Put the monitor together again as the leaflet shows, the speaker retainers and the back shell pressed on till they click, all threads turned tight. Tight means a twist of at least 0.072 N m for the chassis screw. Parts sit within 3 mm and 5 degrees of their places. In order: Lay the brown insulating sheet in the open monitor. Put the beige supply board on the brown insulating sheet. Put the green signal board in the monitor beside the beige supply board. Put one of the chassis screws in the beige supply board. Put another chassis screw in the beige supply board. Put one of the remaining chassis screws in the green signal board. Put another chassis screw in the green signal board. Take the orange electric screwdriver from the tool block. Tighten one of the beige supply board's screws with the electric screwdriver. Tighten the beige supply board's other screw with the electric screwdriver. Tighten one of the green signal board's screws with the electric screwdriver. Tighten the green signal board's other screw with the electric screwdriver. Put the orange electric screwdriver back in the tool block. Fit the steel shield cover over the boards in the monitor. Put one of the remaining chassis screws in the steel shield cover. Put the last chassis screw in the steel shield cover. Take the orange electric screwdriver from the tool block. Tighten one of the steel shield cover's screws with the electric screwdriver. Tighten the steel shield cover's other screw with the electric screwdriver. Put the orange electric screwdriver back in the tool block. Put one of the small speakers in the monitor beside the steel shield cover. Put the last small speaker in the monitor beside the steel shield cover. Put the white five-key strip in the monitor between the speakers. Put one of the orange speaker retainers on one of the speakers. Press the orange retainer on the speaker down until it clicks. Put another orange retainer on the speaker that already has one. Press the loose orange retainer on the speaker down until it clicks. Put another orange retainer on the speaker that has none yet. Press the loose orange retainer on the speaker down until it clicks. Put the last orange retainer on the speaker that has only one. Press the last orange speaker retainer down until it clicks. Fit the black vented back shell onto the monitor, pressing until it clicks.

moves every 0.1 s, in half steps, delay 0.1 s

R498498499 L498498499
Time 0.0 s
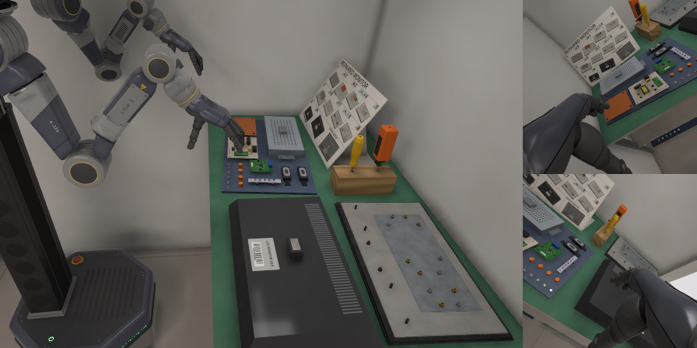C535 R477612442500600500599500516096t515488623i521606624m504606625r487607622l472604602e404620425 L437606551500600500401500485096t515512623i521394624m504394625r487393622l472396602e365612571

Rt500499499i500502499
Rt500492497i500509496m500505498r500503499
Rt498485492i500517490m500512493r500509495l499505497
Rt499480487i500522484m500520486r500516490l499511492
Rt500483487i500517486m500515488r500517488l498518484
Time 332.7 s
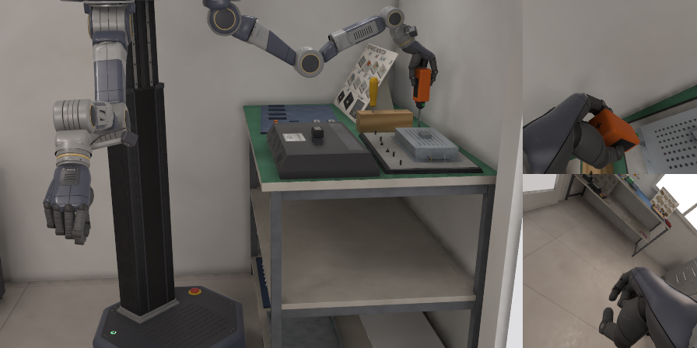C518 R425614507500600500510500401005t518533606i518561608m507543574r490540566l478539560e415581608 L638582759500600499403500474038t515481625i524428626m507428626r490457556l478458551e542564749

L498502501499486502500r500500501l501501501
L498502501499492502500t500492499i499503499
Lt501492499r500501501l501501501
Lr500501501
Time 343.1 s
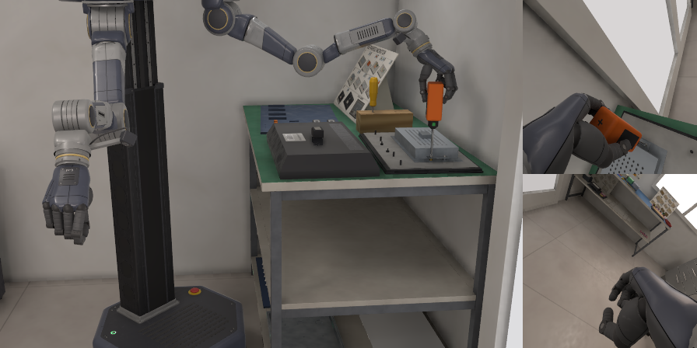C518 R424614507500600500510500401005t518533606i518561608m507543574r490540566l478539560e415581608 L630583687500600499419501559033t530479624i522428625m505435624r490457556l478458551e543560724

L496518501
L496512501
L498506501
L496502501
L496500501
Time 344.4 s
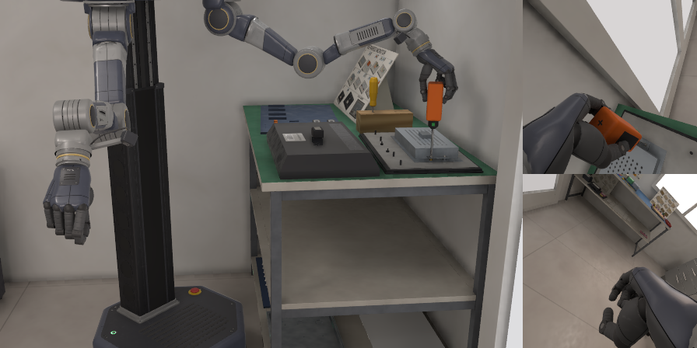C518 R425614507500600500510500401005t518533606i518561608m507543574r490540566l478539560e415581608 L630583687499600500416500555035t525479624i524427625m506432625r490457556l478458551e542561724

L496502499500472500500t486485496i500509498m500503499
L496502499500468500500t489487497i500508499m500503499
L496502501500468500500t492489498i500507499
L496500501500470500500t494491498i500506499
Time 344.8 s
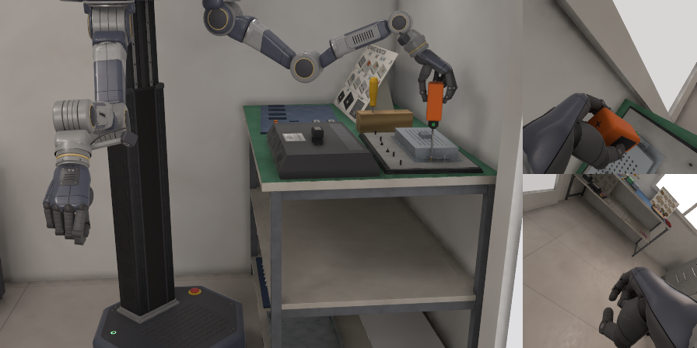C518 R425614507500600500510500401005t518533606i518561608m507543574r490540566l478539560e415581608 L630583686500600499406500534037t517480624i524427625m507428625r490457556l478458551e540564722

L498502501502476501500t497492499m500505499
L498502501502484501500i499504499
Lt501492499i499503500m500504499r500500501
L499500504500498500500l501501501
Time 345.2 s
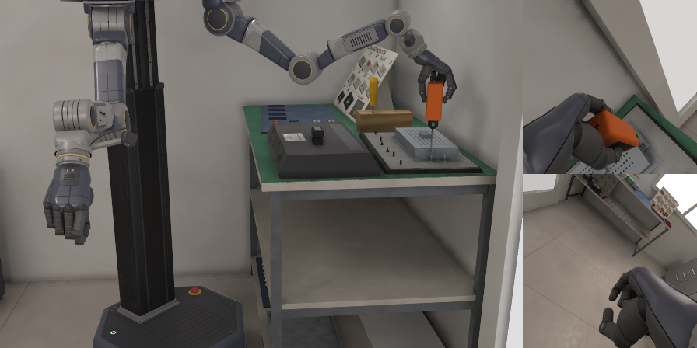C518 R425614507500600500510500401005t518533606i518561608m507543574r490540566l478539560e415581608 L629583686500600500401500516038t512481624i525429625m507428625r490457556l478458551e539564720

Lt502492499m499504499
Lr500501501
Lt503489498i499504499m499506499r500501502l500500501
Lt504476495i499510498m500511497l500500502
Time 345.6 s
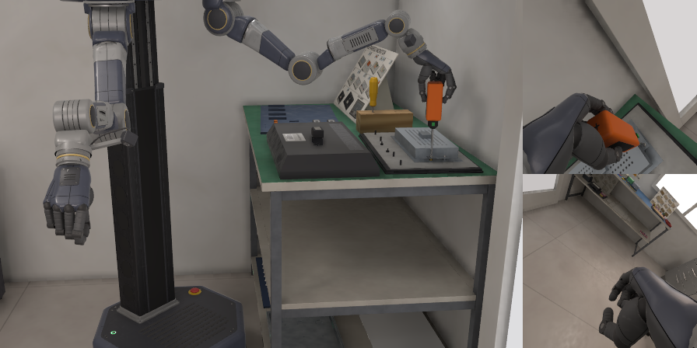C518 R425614507500600500510500401005t518533606i518561608m507543574r490540566l478539560e415581608 L629583686500600500401500515038t512481624i524428626m507428625r490457557l478459552e539565720

Lt506463488i498517495m499517494l500500501
L498500501500498500500t506460485i498520494m499519492r500499499
L498500501500496500500t506460485m499520492r500499498l500499498
L499498502500494500500i497521494
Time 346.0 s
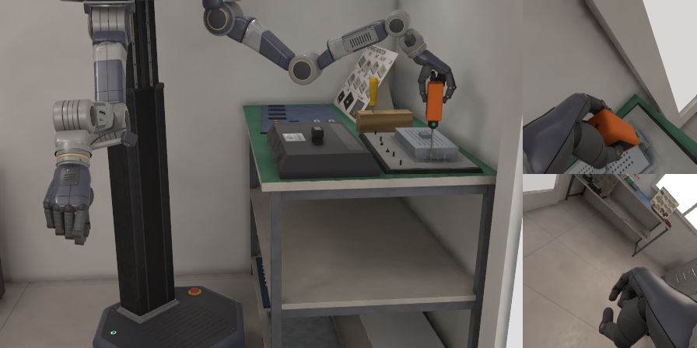C518 R425614507500600500510500401005t518533606i518561608m507543574r490540566l478539560e415581608 L629583686500600500401500514036t514479624i524429625m506428625r490458558l478459553e539565720

L499496502499492502500
L499496502500492500500r499500499
L499496502500494500500
L498494501500494500500
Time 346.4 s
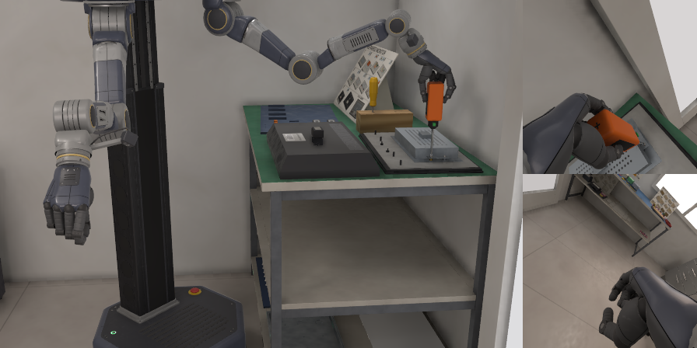C518 R425614507500600500510500401005t518533606i518561608m507543574r490540566l478539560e415581608 L629583686500600500400500509036t515479624i524429625m507428625r490457557l478458551e539564719

L497492503498494499500
L499484504498496499500
L499478504500498500500
L498478501
